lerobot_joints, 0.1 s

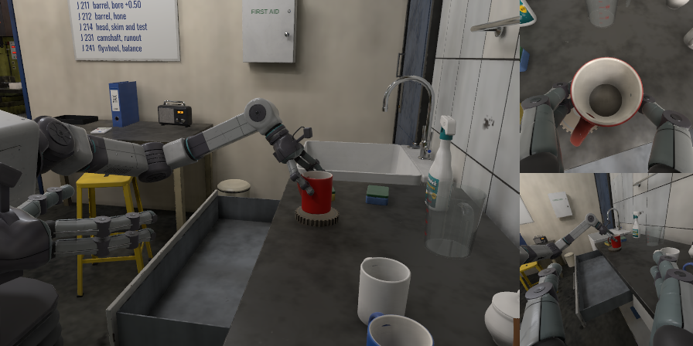R joints 29 39 -2 135 -82 55 -111, 447 -68 1108, 31 95 -7, 94 -32 -12, 126, tips 0 -75 146, 12 74 147, -12 74 147. L joints 46 64 -4 87 -105 75 -106, 691 484 976, 65 -20 -73, -29 -96 0, 70, tips 0 44 145, 12 -43 147, -12 -43 146. Torso joints 152. Camera 728 -474 1293, -18 94 -29, 98 19 1
{"right_j1.pos": 28.6, "right_j2.pos": 38.9, "right_j3.pos": -2.4, "right_j4.pos": 134.6, "right_j5.pos": -81.9, "right_j6.pos": 55.3, "right_j7.pos": -111.4, "right_grip.pos": 100, "right_thumb_x.pos": 0.0, "right_thumb_y.pos": -74.9, "right_thumb_z.pos": 145.6, "right_index_x.pos": 11.5, "right_index_y.pos": 73.6, "right_index_z.pos": 146.7, "right_middle_x.pos": -11.5, "right_middle_y.pos": 73.6, "right_middle_z.pos": 146.7, "left_j1.pos": 45.8, "left_j2.pos": 63.7, "left_j3.pos": -4.5, "left_j4.pos": 87.4, "left_j5.pos": -104.5, "left_j6.pos": 74.8, "left_j7.pos": -105.8, "left_grip.pos": 55, "left_thumb_x.pos": 0.0, "left_thumb_y.pos": 43.9, "left_thumb_z.pos": 145.3, "left_index_x.pos": 11.5, "left_index_y.pos": -42.8, "left_index_z.pos": 146.7, "left_middle_x.pos": -11.5, "left_middle_y.pos": -42.9, "left_middle_z.pos": 146.4, "t1.pos": 151.8}

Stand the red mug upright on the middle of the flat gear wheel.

{"right_j1.pos": 28.6, "right_j2.pos": 38.9, "right_j3.pos": -2.4, "right_j4.pos": 134.7, "right_j5.pos": -81.9, "right_j6.pos": 55.4, "right_j7.pos": -111.5, "right_grip.pos": 100, "right_thumb_x.pos": 0.0, "right_thumb_y.pos": -74.9, "right_thumb_z.pos": 145.6, "right_index_x.pos": 11.5, "right_index_y.pos": 73.6, "right_index_z.pos": 146.8, "right_middle_x.pos": -11.5, "right_middle_y.pos": 73.6, "right_middle_z.pos": 146.8, "left_j1.pos": 43.9, "left_j2.pos": 64.4, "left_j3.pos": -3.1, "left_j4.pos": 83.3, "left_j5.pos": -103.1, "left_j6.pos": 72.6, "left_j7.pos": -109.6, "left_grip.pos": 43, "left_thumb_x.pos": 0.0, "left_thumb_y.pos": 7.7, "left_thumb_z.pos": 135.5, "left_index_x.pos": 11.5, "left_index_y.pos": -12.8, "left_index_z.pos": 140.8, "left_middle_x.pos": -11.5, "left_middle_y.pos": -12.9, "left_middle_z.pos": 140.4, "t1.pos": 151.9}
